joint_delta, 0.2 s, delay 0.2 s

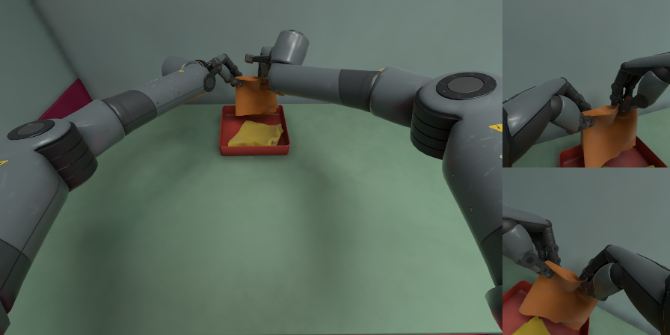R joints 89 33 -94 59 53 -33 77, 837 -38 167, 31 18 -93, 95 1 31, 0, tips 15 41 122, 24 55 125, 6 57 125, -13 50 121. L joints 74 33 -68 54 83 -17 42, 842 39 156, 24 -66 -71, -95 -1 -31, 0, tips 17 -34 124, 24 -51 125, 6 -51 126, -13 -48 121. Torso joints 585. Base. Head 0 49. Camera 129 0 537, 66 0 -75, 0 -100 0

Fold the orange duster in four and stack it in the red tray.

R495492477492496516520500t504515494i499490496m500495498r500500500 L489490501487508503481499t501481494i499511496m500507496r500500500 T498 B500500500
